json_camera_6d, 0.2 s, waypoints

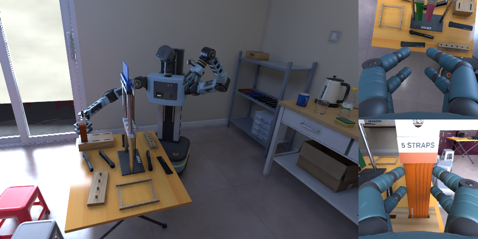R -649 71 1453, 34 43 -84, -94 8 -33, 40, tips 18 -28 131, 19 28 131, -19 28 131, -19 -28 132. L 51 -206 1292, -54 83 10, -45 -39 81, 22, tips 19 19 131, 19 -19 131, -19 -20 131, -19 19 130. Base. Camera 1303, 6 -91 -40
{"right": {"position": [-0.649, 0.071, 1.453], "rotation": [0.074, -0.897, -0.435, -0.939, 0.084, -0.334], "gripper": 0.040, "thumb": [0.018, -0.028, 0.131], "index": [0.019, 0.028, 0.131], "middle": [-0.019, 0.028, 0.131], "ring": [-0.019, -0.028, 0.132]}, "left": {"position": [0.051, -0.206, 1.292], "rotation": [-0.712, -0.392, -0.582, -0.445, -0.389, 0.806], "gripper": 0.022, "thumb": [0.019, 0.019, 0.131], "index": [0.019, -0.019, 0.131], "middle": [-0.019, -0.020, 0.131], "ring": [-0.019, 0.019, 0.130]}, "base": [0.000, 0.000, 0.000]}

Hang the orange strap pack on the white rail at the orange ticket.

{"right": {"position": [-0.649, 0.071, 1.453], "rotation": [0.074, -0.897, -0.435, -0.939, 0.084, -0.334], "gripper": 0.021, "thumb": [0.018, -0.004, 0.122], "index": [0.019, -0.006, 0.117], "middle": [-0.019, -0.006, 0.117], "ring": [-0.019, 0.007, 0.117]}, "left": {"position": [0.051, -0.206, 1.292], "rotation": [-0.711, -0.393, -0.583, -0.445, -0.390, 0.806], "gripper": 0.023, "thumb": [0.019, 0.020, 0.130], "index": [0.019, -0.020, 0.131], "middle": [-0.019, -0.020, 0.131], "ring": [-0.019, 0.019, 0.130]}, "base": [0.000, 0.000, 0.000]}
